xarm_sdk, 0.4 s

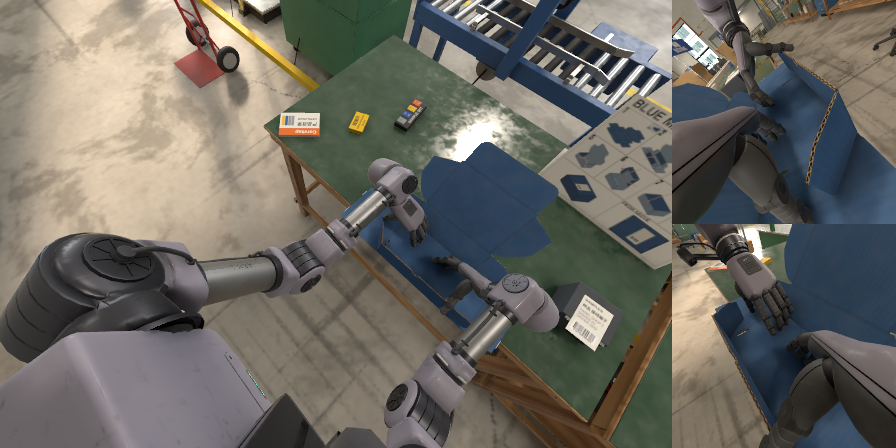R 481 -79 867, -56 30 -77, 74 61 -30, 96, tips 15 -27 116, 27 118 116, 5 120 117, -17 116 115, -42 114 94. L 537 104 835, 2 -3 -100, -11 99 -3, 96, tips 15 11 122, 26 -105 124, 5 -105 126, -16 -106 122, -40 -102 103. Base. Camera 200 40 1598, 25 26 -93, 73 -68 0
right.set_servo_cartesian([481.3, -78.6, 867.1, -158.8, -34.4, 117.3])
right.set_gripper_position(850)
right.move_thumb(15.0, -26.7, 116.3)
right.move_index(27.4, 118.5, 116.2)
right.move_middle(5.0, 119.8, 117.5)
right.move_ring(-17.1, 115.7, 115.4)
right.move_little(-42.5, 114.3, 94.1)
left.set_servo_cartesian([537.3, 104.2, 835.4, -178.0, 0.8, -173.8])
left.set_gripper_position(850)
left.move_thumb(14.9, 11.2, 122.4)
left.move_index(25.9, -105.5, 124.4)
left.move_middle(5.0, -105.1, 126.0)
left.move_ring(-16.1, -106.3, 121.6)
left.move_little(-39.7, -102.1, 103.1)
base.move(0.0, 0.0, 0.0)

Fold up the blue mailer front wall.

right.set_servo_cartesian([477.6, -76.6, 865.1, -158.8, -34.4, 117.3])
right.move_thumb(9.5, -24.8, 116.7)
right.move_index(27.1, 118.5, 116.2)
right.move_middle(5.0, 119.3, 117.8)
right.move_ring(-18.7, 131.0, 108.1)
right.move_little(-42.1, 114.6, 94.2)
left.set_servo_cartesian([533.1, 105.7, 834.0, -178.0, 0.8, -173.7])
left.move_thumb(12.0, 7.0, 123.2)
left.move_index(26.2, -105.5, 124.7)
left.move_middle(5.0, -107.2, 127.0)
left.move_ring(-16.3, -106.8, 121.8)
left.move_little(-40.2, -103.0, 103.2)
base.move(0.1, 0.0, 0.0)
